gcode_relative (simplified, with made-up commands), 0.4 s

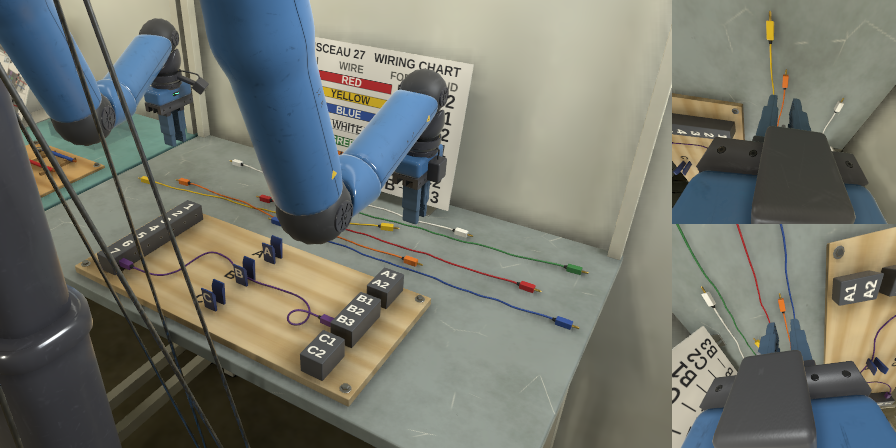R 496 -215 967, 0 0 -100, -100 1 0, 20. L 500 385 969, 0 0 -100, 100 -1 0, 20. Base. Camera -378 -611 1534, 71 46 -53, 54 -84 0

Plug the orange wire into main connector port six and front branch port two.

T1 G91 G1 X-0.2 Y0.0 Z-41.6
T2 G91 G1 X-0.1 Y-0.1 Z-41.7
